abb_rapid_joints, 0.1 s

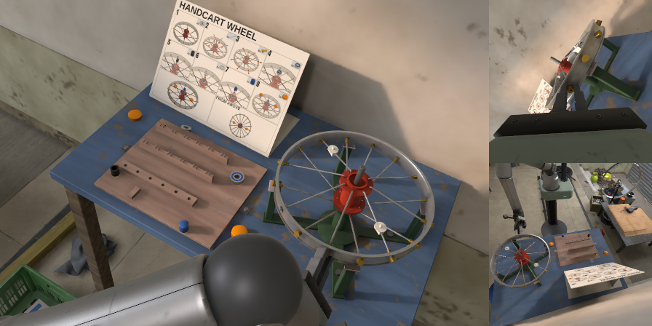R joints 52 58 5 116 -52 -82 -123, 551 -298 129, 100 4 -1, 2 -58 -82, 13. Torso joints 548. Camera 37 -334 916, 61 26 -75, 48 -87 9
MoveAbsJ [51.5,57.5,5.2,115.7,-51.6,-82.0,-122.5], vmax, fine, tool0;
g_MoveTo 12.9;
Set_torso [548.3];

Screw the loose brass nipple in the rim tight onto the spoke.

g_MoveTo 9.4;
